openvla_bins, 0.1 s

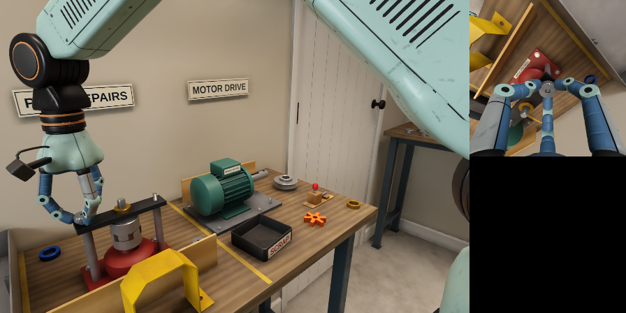R -266 100 472, 1 95 31, -78 -19 60, 23, tips 0 -20 145, 17 10 145, -17 10 145. Base. Camera 390, -2 -95 -31

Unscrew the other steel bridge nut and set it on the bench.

128 128 128 127 83 113 15 128 128 128 128 128 128 128 128 128 128 128 128
